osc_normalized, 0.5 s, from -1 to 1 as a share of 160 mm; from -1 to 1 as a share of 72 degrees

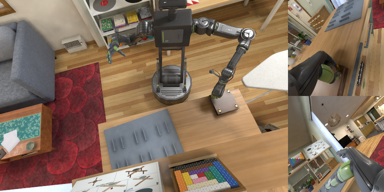R 316 -397 1211, 79 61 -8, 60 -73 32, 96, tips 15 -12 123, 21 106 124, 4 106 125, -13 107 122, -28 104 102. L 482 326 913, 0 0 -100, -90 45 0, 6, tips 16 -32 124, 15 -64 126, 6 -43 74, -10 -40 66, -22 -39 59. Base. Camera 1061 -10 2226, -39 -15 -91, -7 99 -14

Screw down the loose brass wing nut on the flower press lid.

[0.000, 0.000, 0.000, 0.000, 0.000, 0.000, -1.00, 0.000, 0.000, 0.000, 0.000, 0.000, 0.000, 0.000, 0.000, 0.000, 0.000, 0.000, 0.000, 0.000, 0.000, 0.000, 0.004, 0.003, -0.001, 0.002, -0.001, -0.523, 0.91, 0.000, 0.000, 0.000, 0.001, 0.010, -0.001, 0.000, 0.000, 0.000, 0.000, 0.000, 0.000, 0.000, 0.000, 0.000, 0.000, 0.000, 0.000]
